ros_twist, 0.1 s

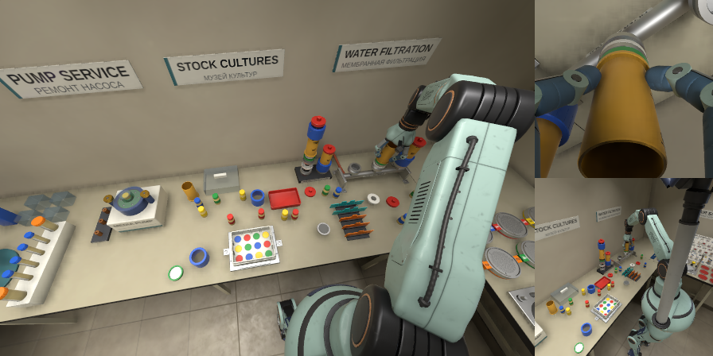R 517 -367 161, 1 0 -100, 90 43 1, 39, tips 0 -28 146, 23 13 146, -24 13 146. Base. Head -9 54. Camera 42 199 770, 58 -9 -81, -15 -99 0

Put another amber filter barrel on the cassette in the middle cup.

twist: {linear: {x: 0.001, y: 0.000, z: 0.004}, angular: {x: 0.00, y: 0.00, z: 0.00}}
gripper: {position: 0.025}
thumb: {thumb_x: 0.000, thumb_y: -0.090, thumb_z: 0.030}
index: {index_x: 0.089, index_y: 0.054, index_z: 0.046}
middle: {middle_x: -0.081, middle_y: 0.055, middle_z: 0.032}
cmd_vel: {linear: {x: 0.000, y: 0.000}, angular: {z: 0.00}}
head: {pan: 0.00, tilt: 0.00}
